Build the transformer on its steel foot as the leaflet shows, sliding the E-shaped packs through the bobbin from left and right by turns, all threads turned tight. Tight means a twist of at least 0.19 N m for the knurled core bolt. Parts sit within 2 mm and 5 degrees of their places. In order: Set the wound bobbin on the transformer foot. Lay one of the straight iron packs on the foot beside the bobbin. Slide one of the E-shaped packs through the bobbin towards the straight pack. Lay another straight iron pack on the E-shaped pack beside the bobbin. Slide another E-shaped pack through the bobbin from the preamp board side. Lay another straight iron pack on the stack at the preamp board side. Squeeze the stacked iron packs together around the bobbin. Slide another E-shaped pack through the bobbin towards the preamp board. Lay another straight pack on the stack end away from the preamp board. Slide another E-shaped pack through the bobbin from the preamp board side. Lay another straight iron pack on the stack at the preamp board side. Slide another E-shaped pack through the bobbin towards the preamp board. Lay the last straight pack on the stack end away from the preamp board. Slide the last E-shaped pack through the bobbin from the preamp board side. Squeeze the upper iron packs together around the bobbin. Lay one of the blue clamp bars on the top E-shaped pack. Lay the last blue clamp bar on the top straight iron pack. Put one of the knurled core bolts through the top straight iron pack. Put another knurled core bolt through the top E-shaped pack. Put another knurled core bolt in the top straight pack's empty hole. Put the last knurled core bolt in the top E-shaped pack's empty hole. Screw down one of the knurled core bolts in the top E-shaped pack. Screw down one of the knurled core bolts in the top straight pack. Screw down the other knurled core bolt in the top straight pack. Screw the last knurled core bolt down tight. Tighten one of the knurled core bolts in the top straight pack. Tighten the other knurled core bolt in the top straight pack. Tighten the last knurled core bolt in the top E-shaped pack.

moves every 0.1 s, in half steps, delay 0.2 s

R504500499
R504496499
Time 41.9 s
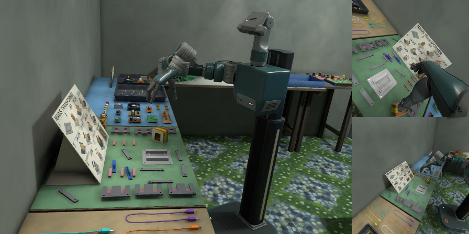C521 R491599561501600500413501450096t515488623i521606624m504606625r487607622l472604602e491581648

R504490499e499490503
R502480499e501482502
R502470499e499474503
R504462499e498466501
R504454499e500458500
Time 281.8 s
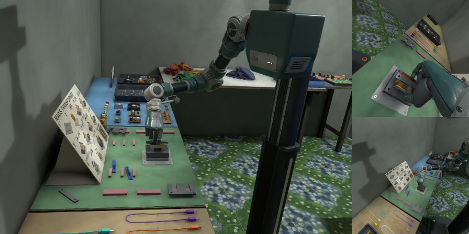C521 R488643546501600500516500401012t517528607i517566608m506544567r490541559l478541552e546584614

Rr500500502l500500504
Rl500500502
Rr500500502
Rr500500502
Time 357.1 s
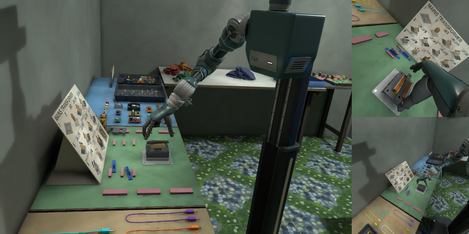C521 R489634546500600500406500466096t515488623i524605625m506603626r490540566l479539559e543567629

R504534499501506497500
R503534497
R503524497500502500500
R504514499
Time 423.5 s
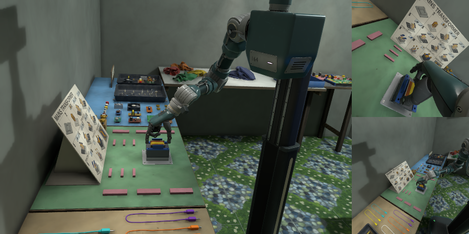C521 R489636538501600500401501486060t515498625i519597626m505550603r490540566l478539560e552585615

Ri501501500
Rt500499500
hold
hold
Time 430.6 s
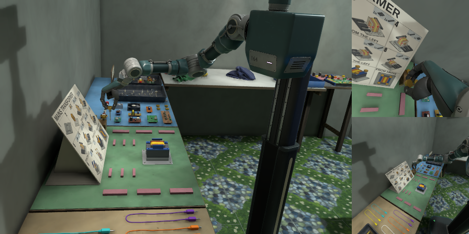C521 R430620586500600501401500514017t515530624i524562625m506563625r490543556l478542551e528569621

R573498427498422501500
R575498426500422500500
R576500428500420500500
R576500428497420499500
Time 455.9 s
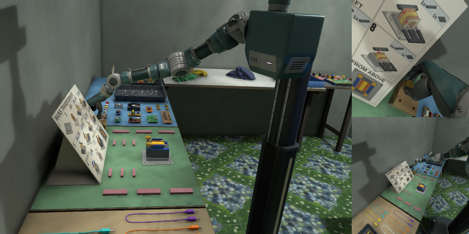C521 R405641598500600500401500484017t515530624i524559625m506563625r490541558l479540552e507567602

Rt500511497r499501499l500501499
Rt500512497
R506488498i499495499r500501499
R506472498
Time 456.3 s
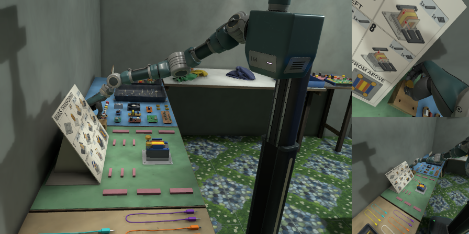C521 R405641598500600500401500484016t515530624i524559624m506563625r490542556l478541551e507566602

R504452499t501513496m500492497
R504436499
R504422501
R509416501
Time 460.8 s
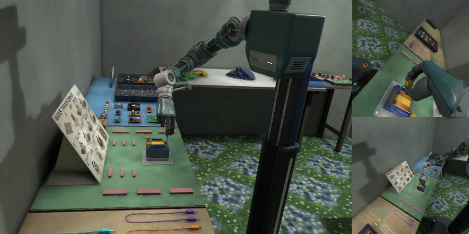C521 R500626540502600500516500401016t515530624i524559625m506563625r490543556l478541551e532558631

R504510499499500496500
R502510499
R502510499
R502510499
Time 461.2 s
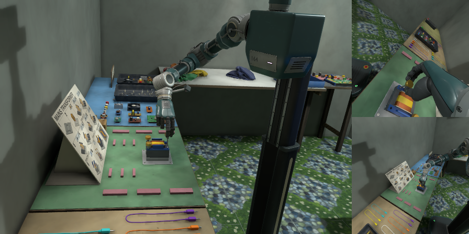C521 R500628540505600499515498401016t515530624i524559625m506563625r490543556l478541551e533559631

R502510499
R504510499
R504510499
R502510499
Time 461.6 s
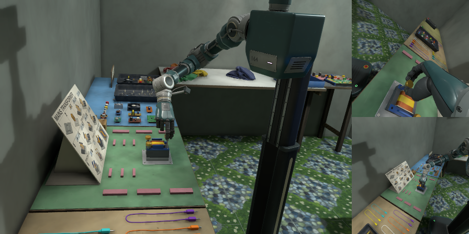C521 R500630540505600499515498401016t515530624i524559625m506563625r490543556l478541551e533561630

R502510499
R502510499
R502510499
R502510499
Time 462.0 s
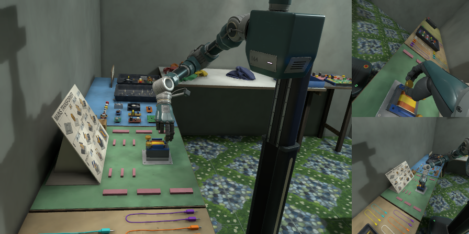C521 R500633540505600499515498401016t515530624i524559625m506563625r490543556l478541551e534562629

R504510499
R502510499
R502510499
R502510499
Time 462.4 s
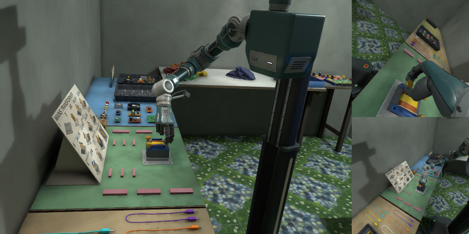C521 R500635540505600499515498401016t515530624i524559625m506563625r490543556l478541551e534564628

R502510499
R502510499
R502512499
R502512499
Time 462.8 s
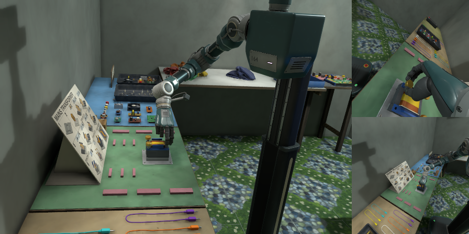C521 R500637540505600499515498401016t515530624i524559625m506563625r490543556l478541551e535565628

R502508499
R500498500t499511498i498493498
hold
hold
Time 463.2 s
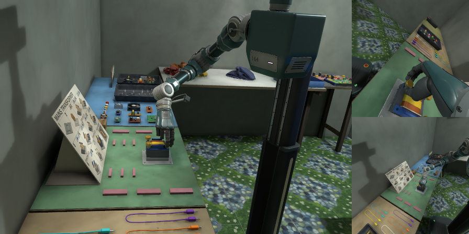C521 R500639540505600498515498401016t515531624i524560625m506564625r490543556l478541551e535566627

hold
hold
hold
R502500499
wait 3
Rt499509497i499495498m500493497
Rt500503499i500498499m500498499
Rt500499500i500501500m500501500
Rt500499500i500501500m500501500
Rt500498500i500502500m500502500
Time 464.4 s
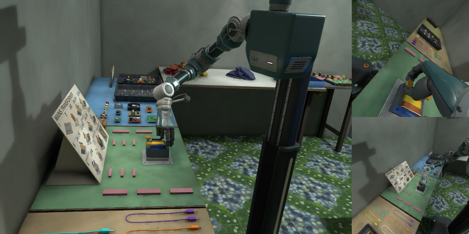C521 R500639540505600499515498401018t515530624i524560625m506565625r490543556l478541551e535566627

Rt500497500i500502500m500502500
Rt500495500i500507500m500505500r500499501l500499501
Rt500494500i500511500m500507500r500499502l501497503
Ri500508500m500504500r500498506l500498505
Rr500499504
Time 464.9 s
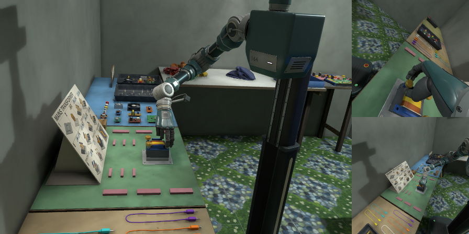C521 R500639540505600499515498401028t515525624i524566625m506569625r490542556l478541551e535566627

Rl500500502
Rr500498503l501501503
Rr500498503
Rr500499503l500500503
hold
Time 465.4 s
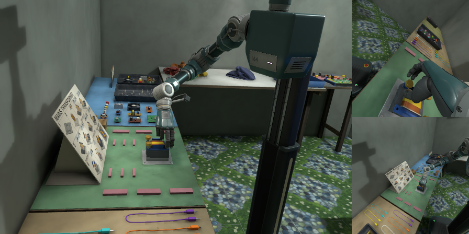C521 R500639540505600499515498401035t515522624i524572625m506572625r490541561l478539556e535566627

R502496499r500501501
R499478498r500501501l501500501
R494460502500502500500r500501501
R471456521500516500500
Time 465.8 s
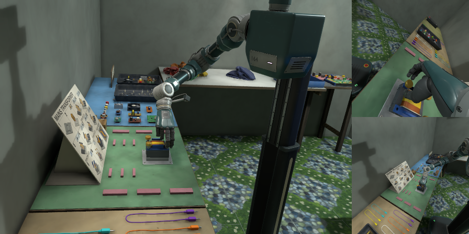C521 R500638540505600499515498401035t515522624i524572625m506572625r490540565l478539559e535566627

R445462541500534500500
R421472558502550499500
R406482570503560501500
R401490574503564501500
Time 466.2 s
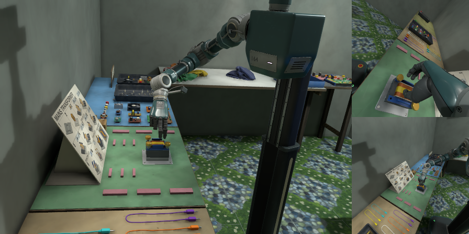C521 R491630546505600498498498400035t515522624i524572625m506572625r490540566l479539560e534558632

R400496577501564502500
R400498577501564502500
R402498576503564501500
R401498574503564501500
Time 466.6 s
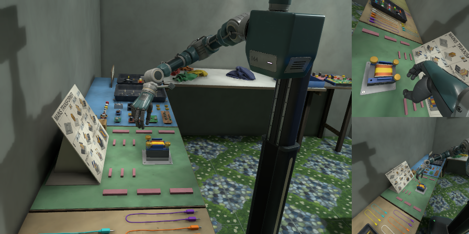C521 R469628563504600497452499412035t515522624i524572625m506572625r490540566l479539560e535551636

R399500575503564503500
R399500575503564503500
R401498574503564501500
R401500574503564501500
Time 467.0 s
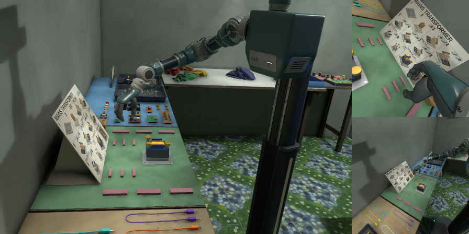C521 R447628579502600498417500444035t515522624i524572625m506572625r490540566l479539560e534553634

R401500574504564501500
R403504573504564501500
R403508571504564501500
R411516564503560501500
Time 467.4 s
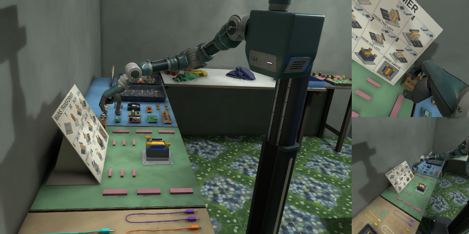C521 R425628596501600499401501488035t515522624i524572625m506572625r490540566l479539560e527562626

R424522553503552501500
R448524538504536501500
R468516522504522501500
R486508509503512501500
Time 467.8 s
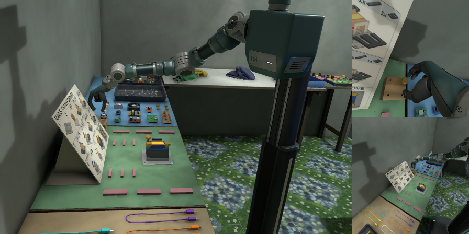C521 R406632610501600499404501529035t515522624i524572625m506572625r490540566l479539560e513567609

hold
hold
hold
R503498497
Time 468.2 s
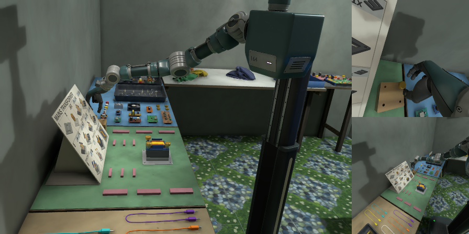C521 R403634612500600500407500537035t515522624i524572625m506572625r490540566l479539560e507566602

hold
hold
hold
hold
hold
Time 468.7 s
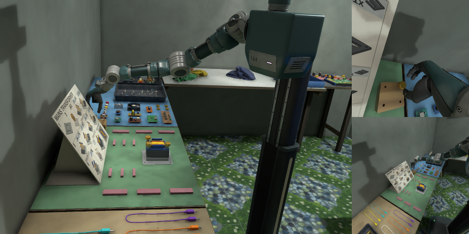C521 R402634612500600500407500537035t515522624i524572625m506572625r490540566l479539560e507566602

R506496500
R506494500
hold
R506496498
hold
R503500497
R504514492
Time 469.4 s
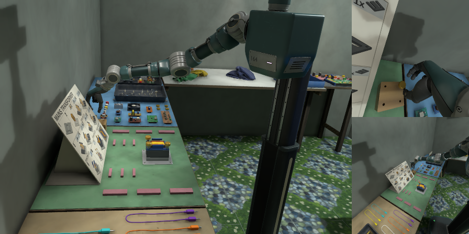C521 R403634612500600500407500536035t515522624i524572625m506572625r490540566l479539560e507566603

R503528486
R504532488
R504526492
R504514499
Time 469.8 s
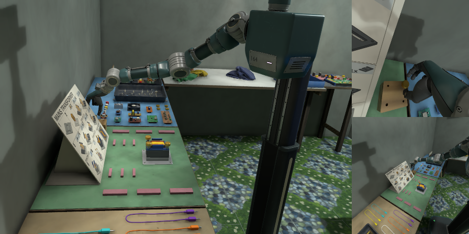C521 R403638611501600500407501536035t515522624i524572625m506572625r490540566l479539560e507567600

hold
hold
hold
Rt500505500i500495500m500495500
hold
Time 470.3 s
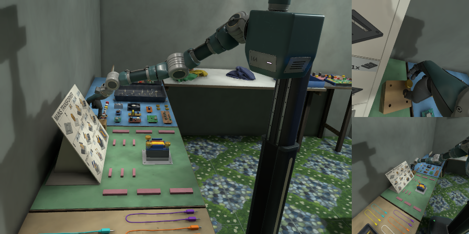C521 R402641610500600500407500536035t515522624i524572625m506572625r490540566l479539560e505568598

Ri500495500m500495500
Rt500504500i500494500m500495500
Rt500504500i500495500m500495500
Rt500504500i500494500m500495500
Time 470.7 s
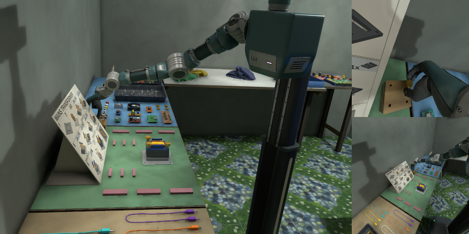C521 R402641610500600500407500537025t515527624i524567626m506567625r490540566l479539560e505568598

Rt500499500i500494500m500500499
Ri500496500
Rt501507499i499498499m500496499l500500499
Rt501513497i499497498m500494498r500500497l500500497
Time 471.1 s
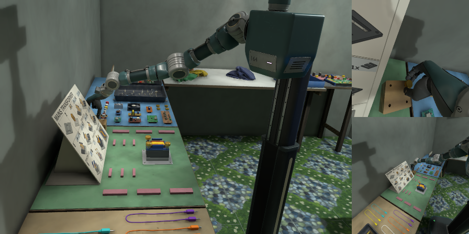C521 R402641610500600500407500537020t515527625i524561626m506564625r490540566l479539560e505568598

Rt501509498i499499499m500496499
Rt501508498i499497499m500495499r500500497l501500497
Rt500509498i499496499r500500497l501501498
Rt500510498m500494498l501501498
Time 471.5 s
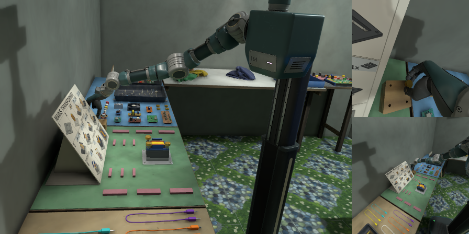C521 R402641610500600500407500537018t515529624i524561625m506563625r490540563l479539557e505568598

Rt500510497r500500497l500500498
R506488498l500500498
R506474498r500501497l500500498
R504452501
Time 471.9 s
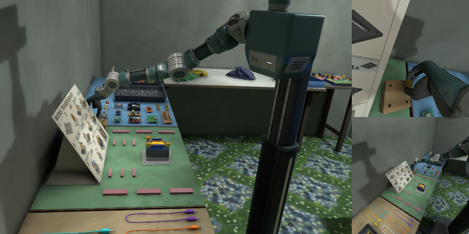C521 R402641610500600500407500537017t515529624i523561626m506563626r490540560l479540554e505568598

R504436501l500501498
R506424498500498500500r499501498
R512422493500494500500t500511497i499495498m500493497
R536436481500478500500t500513497i499494498m500492497r500501499l500501499
